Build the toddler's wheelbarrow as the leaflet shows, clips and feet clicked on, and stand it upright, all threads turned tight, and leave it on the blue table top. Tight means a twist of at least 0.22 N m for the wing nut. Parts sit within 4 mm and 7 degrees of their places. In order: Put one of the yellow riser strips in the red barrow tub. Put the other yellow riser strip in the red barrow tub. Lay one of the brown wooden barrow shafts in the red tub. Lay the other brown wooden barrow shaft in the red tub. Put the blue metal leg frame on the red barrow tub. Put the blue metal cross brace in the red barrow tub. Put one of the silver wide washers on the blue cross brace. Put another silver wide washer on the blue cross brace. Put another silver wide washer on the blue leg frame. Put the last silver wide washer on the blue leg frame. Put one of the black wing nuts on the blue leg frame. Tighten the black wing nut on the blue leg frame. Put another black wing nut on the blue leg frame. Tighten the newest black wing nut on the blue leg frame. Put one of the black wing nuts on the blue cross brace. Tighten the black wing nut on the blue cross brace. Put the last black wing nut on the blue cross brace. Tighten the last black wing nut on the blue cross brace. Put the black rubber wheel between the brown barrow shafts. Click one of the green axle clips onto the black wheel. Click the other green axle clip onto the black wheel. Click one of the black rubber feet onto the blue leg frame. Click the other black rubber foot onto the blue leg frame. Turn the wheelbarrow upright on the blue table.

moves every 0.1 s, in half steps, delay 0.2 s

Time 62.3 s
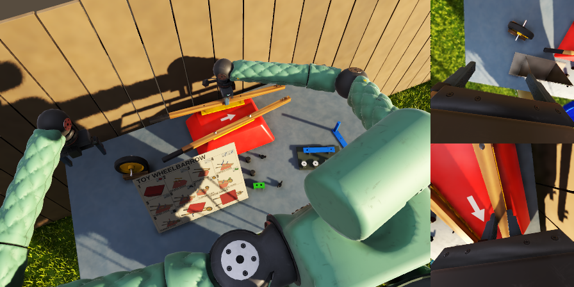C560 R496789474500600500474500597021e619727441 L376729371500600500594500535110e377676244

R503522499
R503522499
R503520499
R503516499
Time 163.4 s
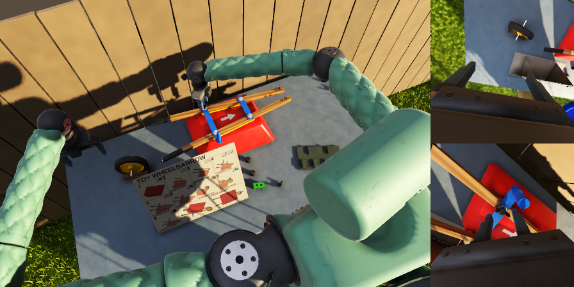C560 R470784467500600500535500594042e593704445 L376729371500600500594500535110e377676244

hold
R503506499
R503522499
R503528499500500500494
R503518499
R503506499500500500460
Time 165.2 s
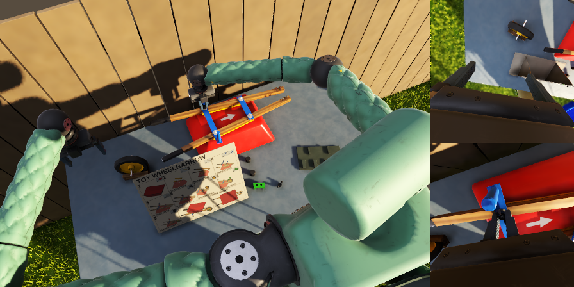C560 R470789468500600500597499522015e593712443 L376728371500600500594500535110e377676244

R502498496500612500500
R502498496500614500500
R502498496500614500500
R502498496500614500500e484534483
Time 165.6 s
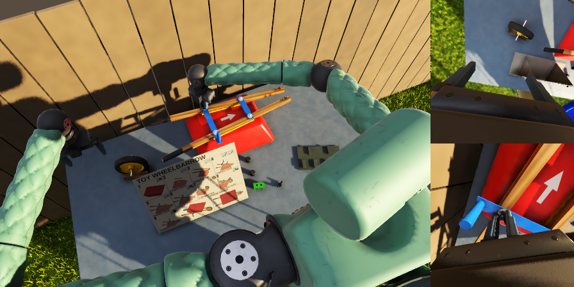C560 R470789468501600500582500443015e594717441 L376728371500600500594500535110e377676244

R502498496502612501500
R502498496502616501500
R502498496500618500500
R502498496500616500500
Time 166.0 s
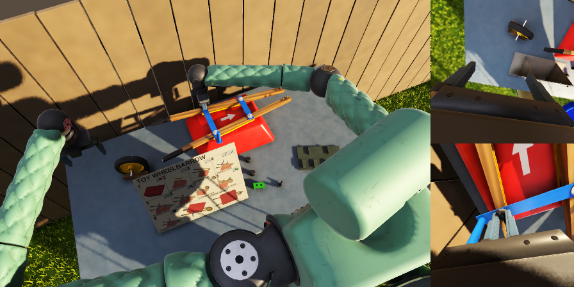C560 R470789467500600500515500401015e594723440 L376729371500600500594500535110e377676244

R502498496500616500500
R502498496500620500500e480538478
R502498496500618500500
R502498496500618500500
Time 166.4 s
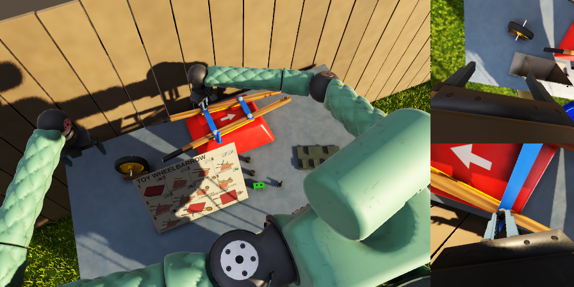C560 R470789467500600500435500424015e594728437 L376729371500600500594500535110e377676244

R502498496500620500500
R502498496500618500500
R502498496500620500500e474538473
R502498496500618500500
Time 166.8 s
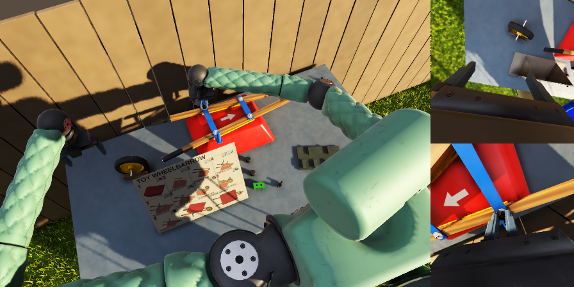C560 R470789467500600500400500499015e593735434 L376728371500600500594500535110e377676244

R502498496500620500500
R502498496500620500500
R502498496500620500500
R502498496500594500500e470530471
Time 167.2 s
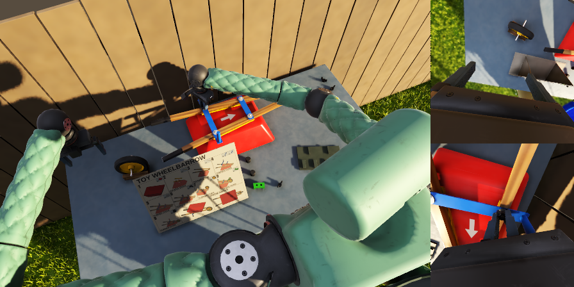C560 R470789468500600500433500575015e591743429 L376729371500600500594500535110e377676244

R502498496500546500500
R502498496500514500527
hold
hold
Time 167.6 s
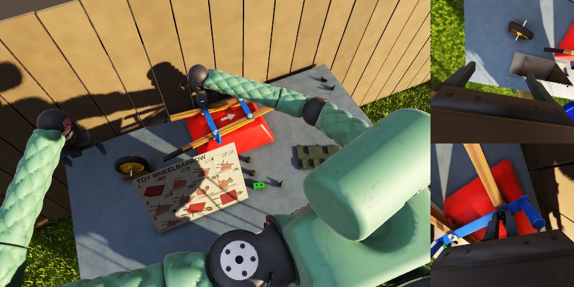C560 R470789468500600500490500600015e589749425 L376728371500600500594500535110e377676244

hold
hold
hold
hold
hold
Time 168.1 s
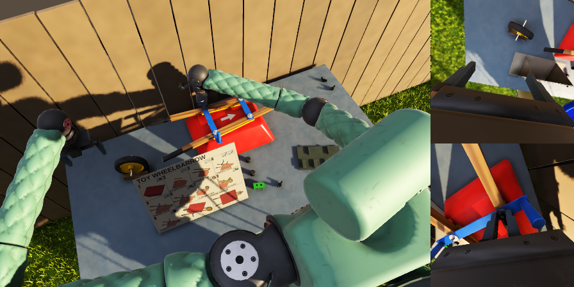C560 R470789467500600500491500600029e589749425 L376729371500600500594500535110e377676244

hold
hold
R503486499500452500500
R503476499499402502500
R503470499501382503500
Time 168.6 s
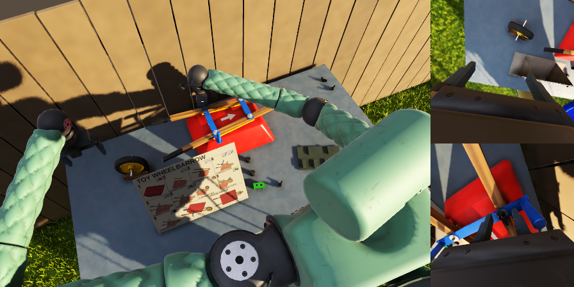C560 R470789467500600500487500599042e589749425 L376729371500600500594500535110e377676244

R504474497500378500500
R504480497500378500500
R501490498499380502500e489464517
R501496498499384502500e487472511
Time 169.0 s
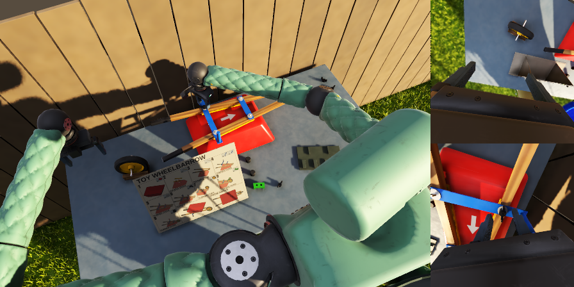C560 R470784467500600500417500555042e592740431 L376728371500600500594500535110e376676244

R503496499500384500500
R504494500500382500500
R504496497500382500500
R503496499499382502500
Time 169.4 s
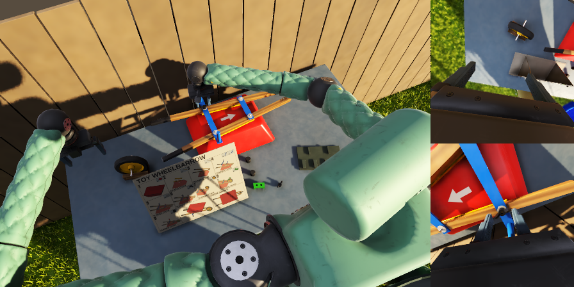C560 R470784467500600500403500474042e593732435 L376729371500600500594500535110e377676244

R501496498499384502500
R503496499500382500500
R502496496500382500500e482478504
R503496499500382500500
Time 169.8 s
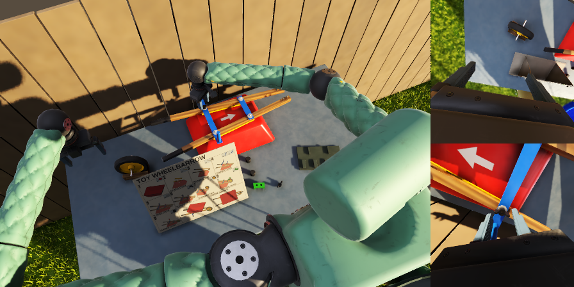C560 R470784467500600500455500410042e594725439 L376728371500600500594500535110e377676244

R503498499499384502500
R503496499499384502500
R504496497500386500500
R503496499500384500500
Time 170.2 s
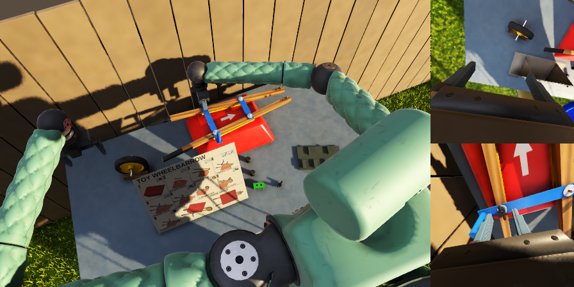C560 R470784467500600500538500408042e594719441 L376729371500600500594500535110e377676244

R503496499500388500500
R503496499500388500500
R503496499500388500500e479492498
R503496499500390500500
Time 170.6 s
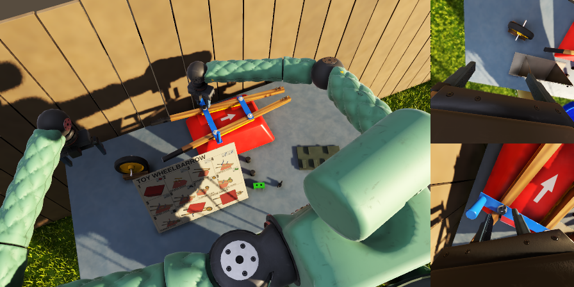C560 R470784467500600500594500467042e594714443 L376729371500600500594500535110e377676244

R504498497500388500500
R503496499499390502500
R501496498499388502500e475462505
R503496499500388500500
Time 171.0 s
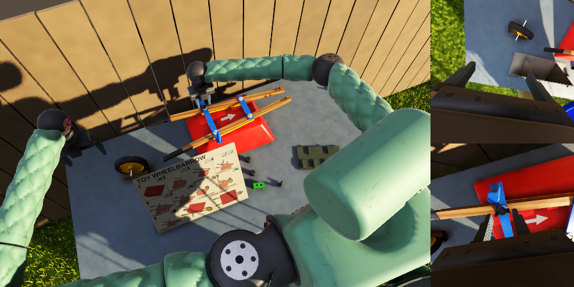C560 R470784467500600500589500545042e594710444 L376729371500600500594500535110e377676244

R503494499500414500500
R504498497500456500500
hold
hold
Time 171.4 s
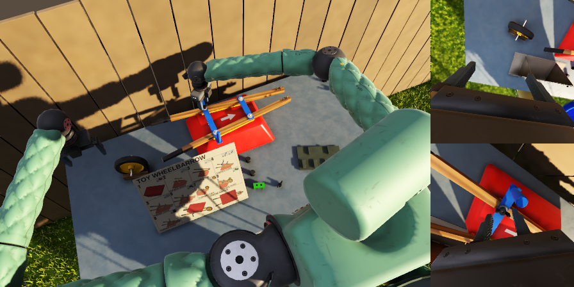C560 R470784467500600500540500592042e593704445 L376729371500600500594500535110e377676244

R503496499500500500500
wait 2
R503514499
R503530499500500500494
R504528497
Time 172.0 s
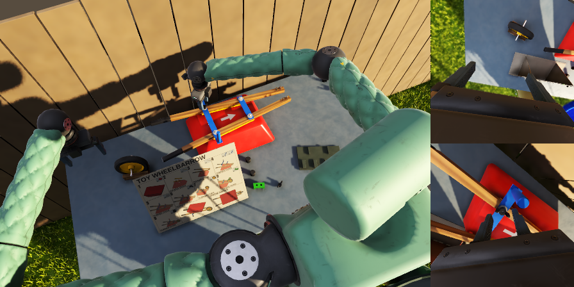C560 R470784467500600500539500592042e593703445 L376729371500600500594500535110e377676244

R503510499500500500460
R503502499500500500465
hold
hold
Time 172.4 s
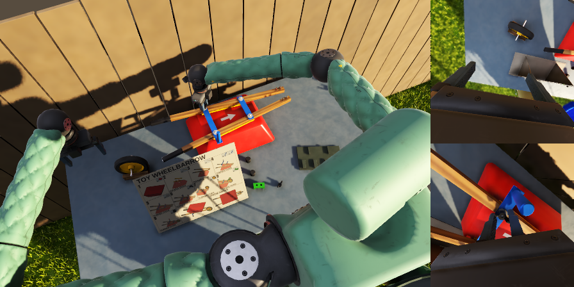C560 R470789468500600500539500592016e592706444 L376729371500600500594500535110e377676244

R504500497500508500500
R504500497500546500500
R504500497500588500500
R504500497500606500500e486532488
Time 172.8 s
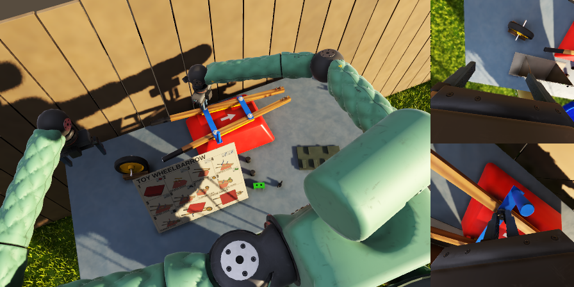C560 R470789468500600500540500592015e592706444 L376729371500600500594500535110e377676244

R504500497500612500500
R504500497500614500500
R504500497500616500500
R502500496500614500500
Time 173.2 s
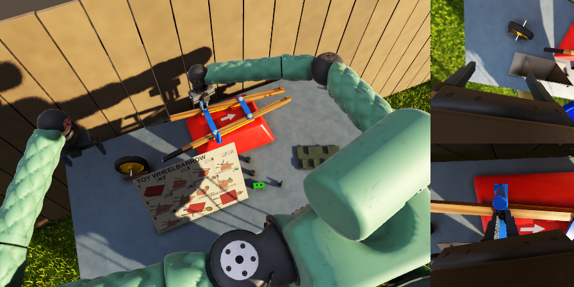C560 R470789468500600500589500545015e593710444 L376729371500600500594500535110e377676244

R502500496500612500500e484530487
R502500496500612500500
R504500497500612500500
R504500497500614500500
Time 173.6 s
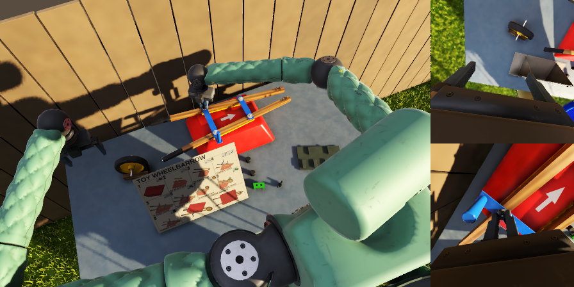C560 R470789468500600500593500464015e593713443 L376729371500600500594500535110e377676244

R504500497500616500500
R502500496500614500500
R502500496500612500500e482534484
R502500496500612500500
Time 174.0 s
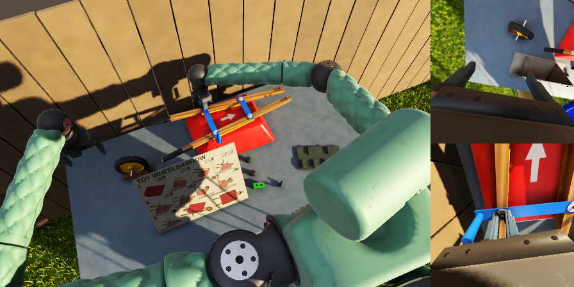C560 R470789468500600500538500407015e594718441 L376729371500600500594500535110e377676244

R502500496500614500500
R502500496500616500500
R502500496500618500500
R504500497500620500500
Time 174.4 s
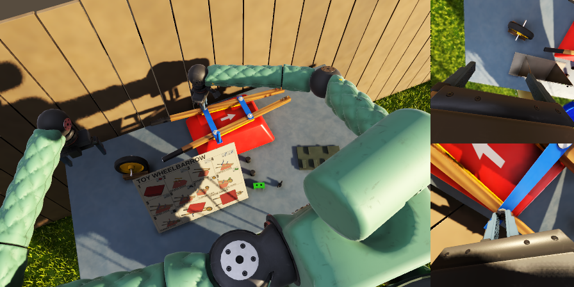C560 R470789468500600499458500409015e594723439 L376728371500600500594500535110e377676244

R504500497500618500500e477538479
R502500496500620500500
R502500496500620500500
R502500496500620500500
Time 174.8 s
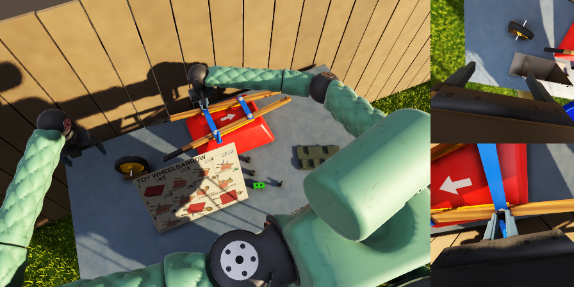C560 R470789468500600500404500471015e594729437 L376729371500600500594500535110e377676244

R502500496500620500500
R502500496500620500500
R504500497500620500500
R504500497500620500500
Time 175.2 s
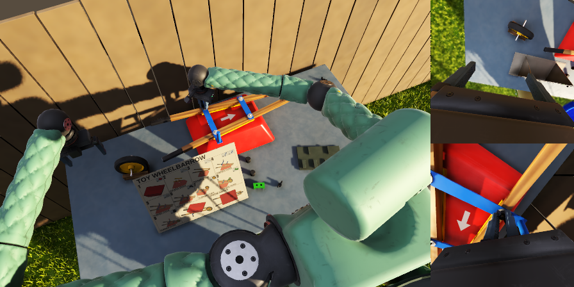C560 R470789468500600500416500554015e593736433 L376728371500600500594500535110e377676244

R504500497500610500500e471538469
R502500496500572500500
R502500496499528502527
hold
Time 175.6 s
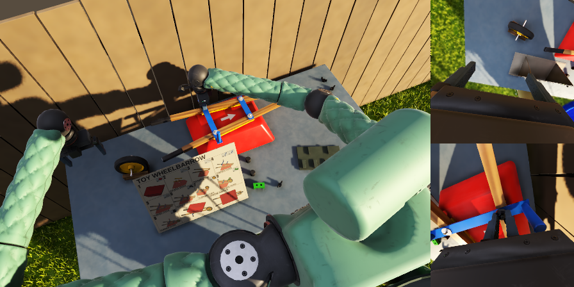C560 R470789468500600500484500599015e591743429 L376729371500600500594500535110e377676244

hold
R504500497500500500500
hold
hold
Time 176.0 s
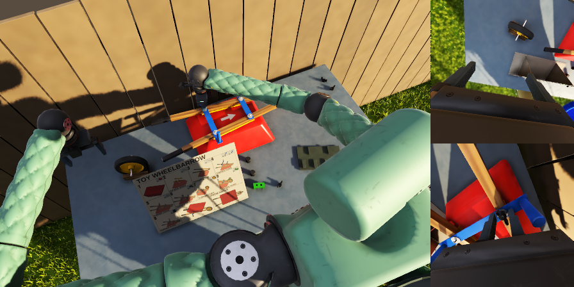C560 R470789467500600500496500600038e591745427 L376728371500600500594500535110e377676244

hold
hold
R501486498500452500500
R501476498500402500500
R502470501500380500500
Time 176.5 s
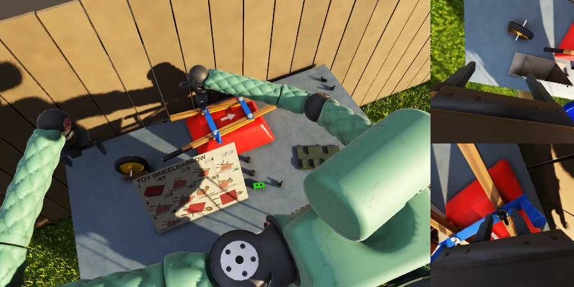C560 R470789467500600500493500600042e591745427 L376729371500600500594500535110e377676244

R504474500500380500500
R504480497499380502500
R504490497499382502500
R503496499500384500500
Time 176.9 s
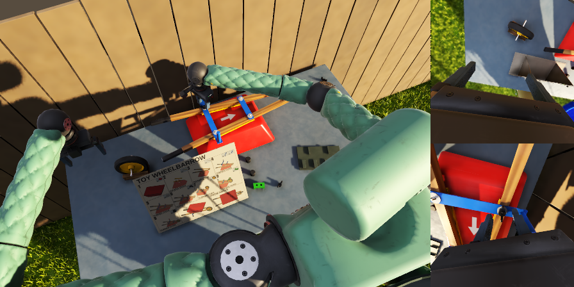C560 R470785468500600500420500560042e592736433 L376729371500600500594500535110e377676244

R501496498500384500500
R501496498500384500500e483476507
R503496499500386500500
R504496497499386502500
